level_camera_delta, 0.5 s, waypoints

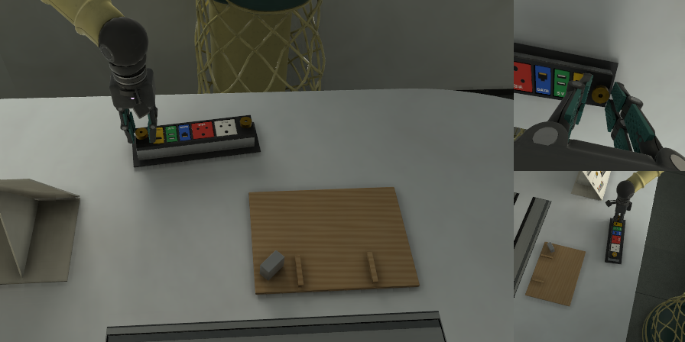R -224 896 797, 0 100 -1, -100 0 -7, 32. Base. Camera 969, 2 79 61, 100 -2 0

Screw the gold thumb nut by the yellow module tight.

R499500500500382501500 B500500500
